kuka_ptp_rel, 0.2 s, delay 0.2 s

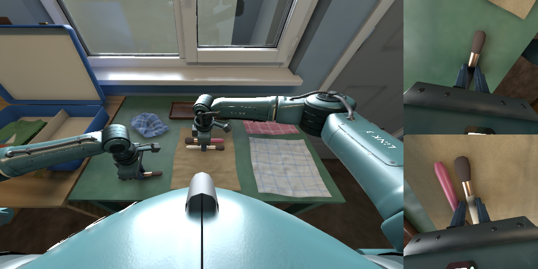R joints 77 12 -99 80 -100 77 -19, 466 -8 768, -1 0 -100, -100 1 1, 25. L joints 56 59 -81 123 64 -83 -19, 339 227 763, -1 1 -100, -99 -11 1, 17. Torso joints 344. Base. Head 0 50. Camera 107 0 1268, 65 0 -76, 0 -100 0

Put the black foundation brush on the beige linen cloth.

R: PTP_REL {A1 2.32, A2 2.47, A3 1.33, A4 3.32, A5 1.59, A6 2.17, A7 1.21}
L: PTP_REL {A1 3.21, A2 -0.45, A3 0.44, A4 0.86, A5 3.03, A6 -2.24, A7 0.73}
L: GRIP(11.4)
